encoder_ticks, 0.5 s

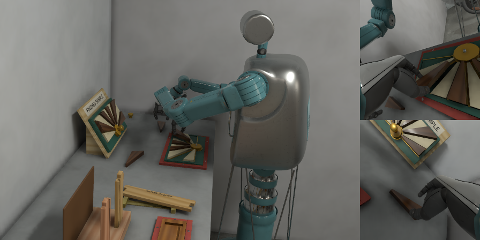R joints 44 38 -34 87 46 -63 4, 593 -267 818, 0 0 -100, 94 35 0, 26, tips 15 18 124, 15 75 126, 6 43 74. L joints 68 -6 -69 57 84 -74 -69, 447 -123 816, 3 -2 -100, 51 86 0, 17, tips 16 -25 125, 15 -69 126, 6 -45 63. Torso joints 272. Base. Camera -125 1620 1529, 29 -90 -34, -94 -33 7
2554,2480,1666,3041,2574,1330,2095,26,15,18,124,15,75,126,6,43,74,2819,1979,1263,2696,3007,1203,1258,17,16,-25,125,15,-69,126,6,-45,63,272,0,0,2048

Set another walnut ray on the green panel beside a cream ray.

2534,2462,1656,2998,2561,1379,2076,21,15,23,124,15,71,126,6,43,74,2826,1987,1214,2685,3054,1238,1231,2,17,-36,122,16,-58,123,6,-45,63,272,0,0,2048
